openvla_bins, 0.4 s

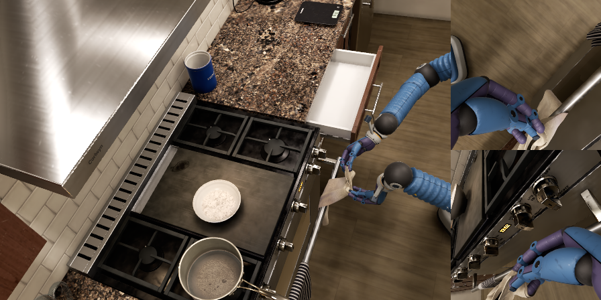R 474 70 1615, -41 76 -50, -58 20 79, 0, tips 14 36 143, 22 50 143, 5 50 143, -11 42 138. L 467 159 1547, -65 2 76, -61 -62 -50, 0, tips 11 -40 143, 23 -39 141, 7 -49 146, -11 -43 138. Camera 2310, -17 -59 -79

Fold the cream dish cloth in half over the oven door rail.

152 143 132 146 93 149 0 128 128 128 128 128 128 128 128 128 128 128 128 153 146 137 132 117 135 0 128 128 128 128 128 128 128 128 128 128 128 128
